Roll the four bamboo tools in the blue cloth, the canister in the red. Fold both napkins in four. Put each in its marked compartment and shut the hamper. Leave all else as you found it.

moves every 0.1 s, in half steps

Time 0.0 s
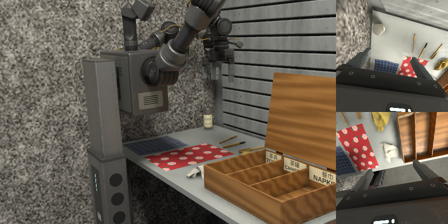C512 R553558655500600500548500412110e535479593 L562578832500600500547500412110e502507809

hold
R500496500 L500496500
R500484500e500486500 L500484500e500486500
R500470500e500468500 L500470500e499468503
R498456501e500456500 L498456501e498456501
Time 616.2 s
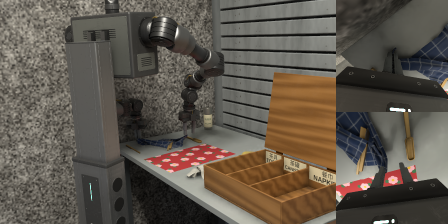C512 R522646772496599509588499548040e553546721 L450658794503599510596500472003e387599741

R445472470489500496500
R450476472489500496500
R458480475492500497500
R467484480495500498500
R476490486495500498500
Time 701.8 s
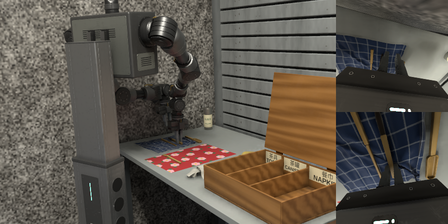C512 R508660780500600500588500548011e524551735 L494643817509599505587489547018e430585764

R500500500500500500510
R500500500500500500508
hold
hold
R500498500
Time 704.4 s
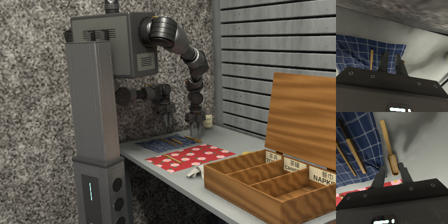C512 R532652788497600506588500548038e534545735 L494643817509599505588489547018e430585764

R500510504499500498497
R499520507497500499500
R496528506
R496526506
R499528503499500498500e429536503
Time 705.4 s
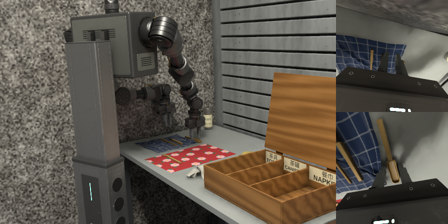C512 R532660790497600504588500548035e514556736 L494643817509599505588489547018e430585764

hold
R500500500500500500465
hold
hold
hold
hold
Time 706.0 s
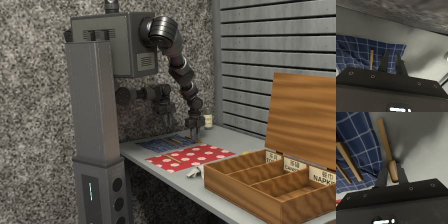C512 R532660790497600504588500548025e514556736 L494643817509599505587489547018e430585764

hold
hold
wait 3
R501492497e521486504
R498478496e546468506
R494462496e573456502
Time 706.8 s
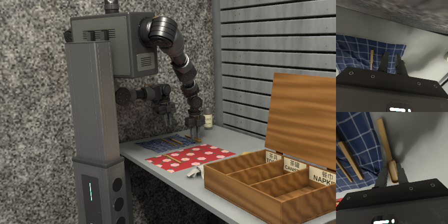C512 R532658789498600505588500547025e518553737 L494643817509599505587489547018e430585764

R486454498e581456495
R472464495e561470490
R458480488
R449492488
R447496489
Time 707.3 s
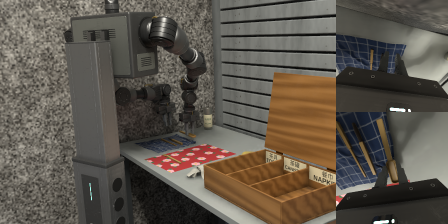C512 R523651787498600504588500548025e532546735 L494643817509599505588489547018e430585764

R447500489
R450500487
R450500485
R448500486
R449504488
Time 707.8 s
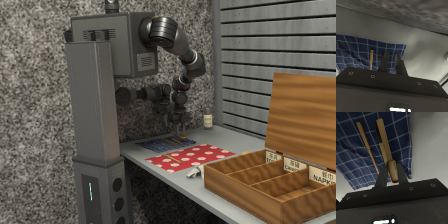C512 R509651784497600504588500548025e532548735 L494643817509599505588489547018e430585764

R451506489
R460514489
R472522491
R484524494
R492520497
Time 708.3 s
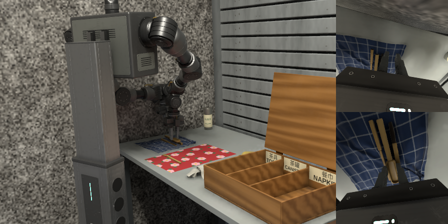C512 R501656782497600504588500548025e527551735 L494643817509599505587489547018e430585764

hold
hold
hold
R500500500
R500502500
R500504500
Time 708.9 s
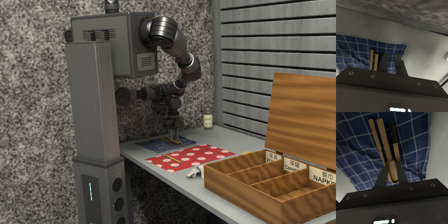C512 R501657782497600504588500548025e526552734 L494643817509599505588489547018e430585764

R500504500
R500504500
R500504500
R500504500
R500504500
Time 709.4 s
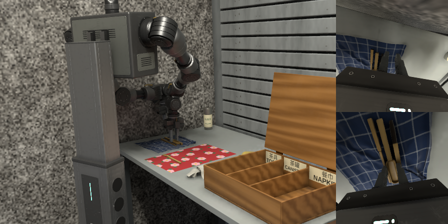C512 R501658782497600504588500548025e525553734 L494643817509599505587489547018e430585764

hold
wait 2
R500500500500500500510
R500500500500500500508
hold
hold
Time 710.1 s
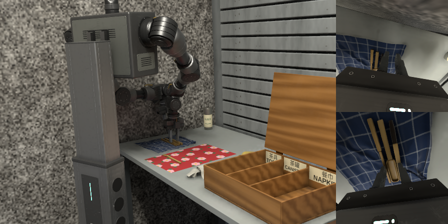C512 R501658782497600504588500548033e525553734 L494643817509599505587489547018e430585764

hold
hold
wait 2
R500480496500500500489
R501462488
R504458465e558476487
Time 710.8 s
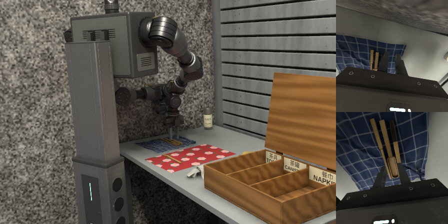C512 R501653780497600504588500548023e529551734 L494643817509599505587489547018e430585764

R504468439e566482477
R504480421497500499500e562496468
R501490414e555508460
R498498413e547512459
R498498413497500499500
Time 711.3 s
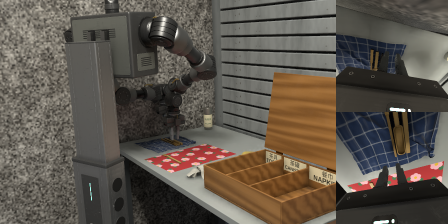C512 R502650760498600504588500548022e544550725 L494643817509599505588489547018e430585764

R500498412
R501498414
R500500412
R500500412497500499500
R501498414e525508467
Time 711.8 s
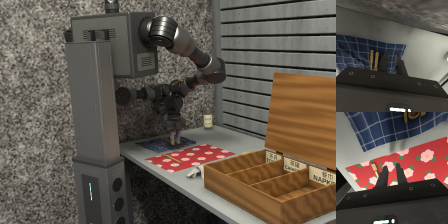C512 R502649739499600502588500548022e553554714 L494643817509599505588489547018e430585764

R501498414497500499500
R500498412
R498498413496500500500
R499502415
R500508417
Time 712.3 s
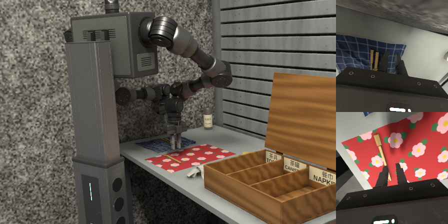C512 R502649715499600500588500548022e559557704 L494643817509599505588489547018e430585764

R501520428
R501530443e506520460
R501532462e502516471
R500526476e501512478
R500514489e497508488
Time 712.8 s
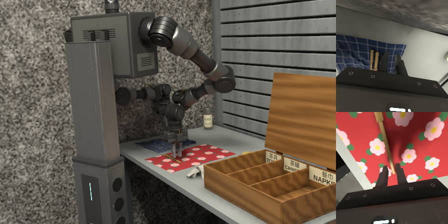C512 R502656703500600500588500548022e561562695 L494643817509599505588489547018e430585764

Re499504494
hold
hold
R500506500
R498512501
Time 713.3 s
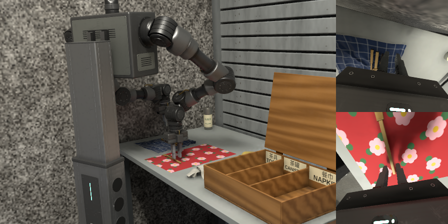C512 R502657703500600500588500548022e561563694 L494643817509599505588489547018e430585764

R498516501
R496516502
R498516501
R498514501500502500500
R498508501
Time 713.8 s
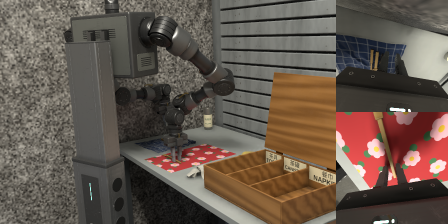C512 R502661703500600500588500547022e560565692 L494643817509599505587489547018e430585764

hold
hold
R500500500
hold
R500500500500500500478
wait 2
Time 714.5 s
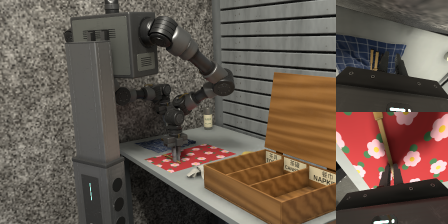C512 R502661704500600500588500547008e559565692 L494643817509599505588489547018e430585764

hold
hold
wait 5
R500486500
R502470504
R503458512
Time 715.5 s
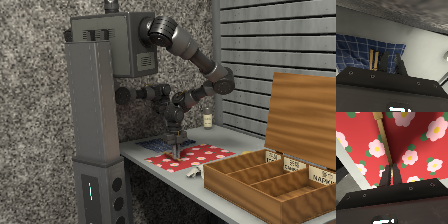C512 R502657704500600500588500547008e560564693 L494643817509599505588489547018e430585764

R501454522
R500464539
R499482553
R501494561
R500498564e484484542
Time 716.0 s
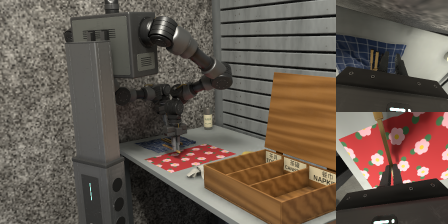C512 R502651714500600500588501547008e559559702 L494643817509599505587489547018e430585764

R503498565
R502498563
R502498563
R502498563
R502498563
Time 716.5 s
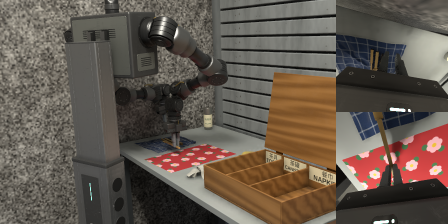C512 R503650733500600500588501547008e555556711 L494643817509599505588489547018e430585764

R502498563
R502500563
R502498563
R502498563e474484536
R502498563502498499500
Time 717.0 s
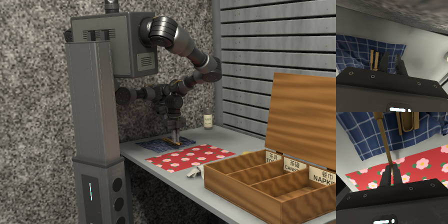C512 R503650747500600499588501547008e549553719 L494643817509599505587489547018e430585764

R503498565
R501500561500500500500
R502498563
R502498563
R502502563
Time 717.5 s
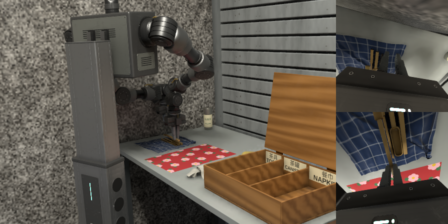C512 R504650764500600500588501547008e541550727 L494643817509599505588489547018e430585764

R500510559
R500518550
R501524541
R501522528
R502516519
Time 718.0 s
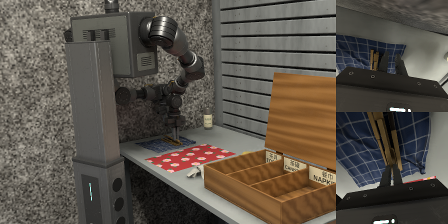C512 R504655776500600500588501547008e530551733 L494643817509599505587489547018e430585764

R501510508
hold
R500500500
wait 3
R500502500
R500504500
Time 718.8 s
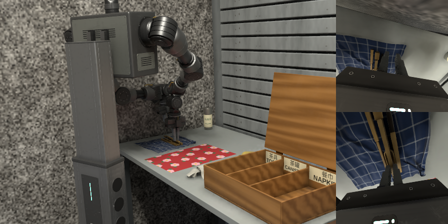C512 R504656777500600500588500547008e528552733 L494643817509599505587489547018e430585764

R499504498
R500504500
hold
R500502500
R499502498
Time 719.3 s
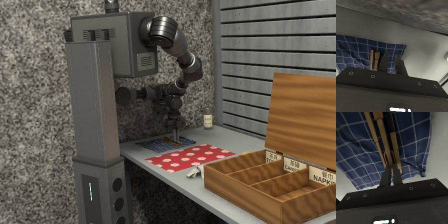C512 R504657777500600500588500547008e528552733 L494643817509599505588489547018e430585764

R499504498
R500502500
hold
hold
R500498500500500500510
R500498500500500500508
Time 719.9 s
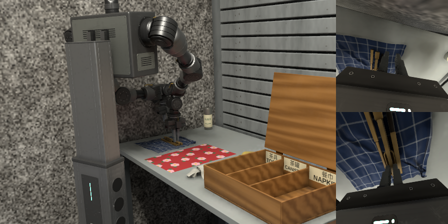C512 R504657777500600500588500547008e528553733 L494643817509599505587489547018e430585764

hold
hold
hold
hold
hold
hold
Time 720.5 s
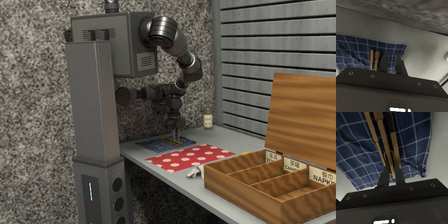C512 R504657777500600500588500547016e528552733 L494643817509599505587489547018e430585764

hold
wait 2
R500488500500500500516 L505504502500500500512
R504478498 L511508504
R515470500 L516512506
R526472499503500501500 L519514509
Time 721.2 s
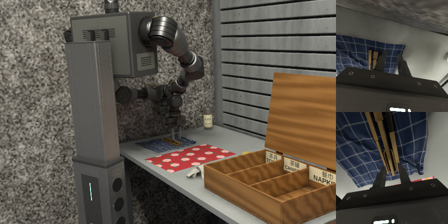C512 R505653777500600500588500547032e531550733 L496645818509599505588490547030e433584765

R536482502503500503500 L520514511498500501500
R544494500506500504500e541486488 L520514511
R547502501e537488484 L523514512
R547502501505500502500 L522516510501500502500
R547502503506500504500 L522516510
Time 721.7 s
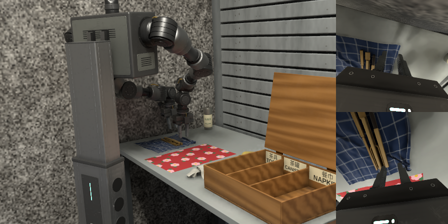C512 R515651777498600504588500547032e541547730 L501648821509600504588491547030e439578769

R549502502506500504500 L520514511
R544502500505500502500 L517512510
R536502502503500503500 L516510506
R527502501503500503500 L511508506
R518500501 L508506503
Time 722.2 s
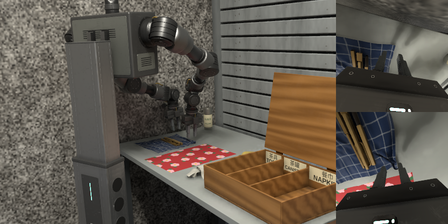C512 R526652778495600508588501547032e547547725 L506652823508600504588491547030e446571774

R508500499
L503500501
R500500500
hold
L499500498498500501500
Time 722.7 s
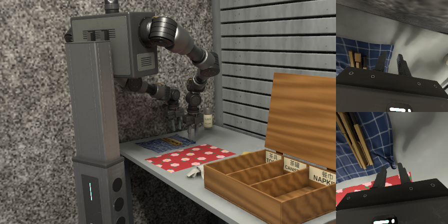C512 R528652778495599509588500547032e548547725 L507652823508600504588491547030e446570775

hold
hold
hold
R500504500 L498504501e495508502
R500516500e501514502 L498516501e495520502
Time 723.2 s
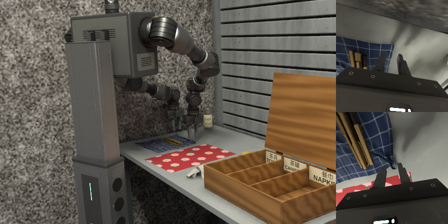C512 R528652778495599509588500547032e548547725 L507652823508600504588492547030e446570775

R500530500e500528500 L498530501e496532502
R500532500e502532499 L502534499e500536500
R500526500e502526499 L503526501e500526500
Le499512498
hold
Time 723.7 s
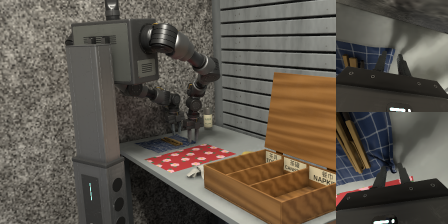C512 R528659778495599509588501547032e548553725 L507659824507600504588492547030e446577775

L497498499
L497500499
hold
hold
hold
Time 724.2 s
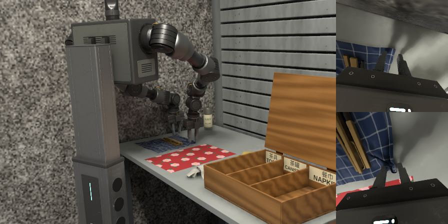C512 R528659778495599509588500547032e548553725 L506659823508600504588492547030e446577775

R500502500 L502502499
R500504500 L502502499499500503500
R501506502499500498500 L502502499
R503506501 L503504501499500503500
R503506501 L502506499497500503500
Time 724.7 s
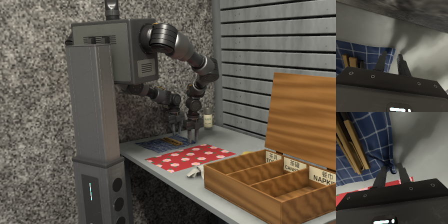C512 R528659778495600508588500547032e547554726 L507659823506600503588493547030e448574777

L504502500498500505500
R500504500 L503502501e527452525
R501504502499498498500 L502500499e513470518
L499500498e500490511
L497500499498500501500e498498505
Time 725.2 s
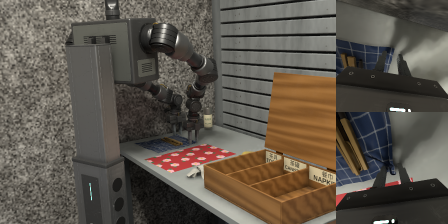C512 R528661778496600508588500548032e545554726 L508660823503600502588496547030e452565782

Le499500503
Le498500501
Le498500501
Le500498500
Le500498500
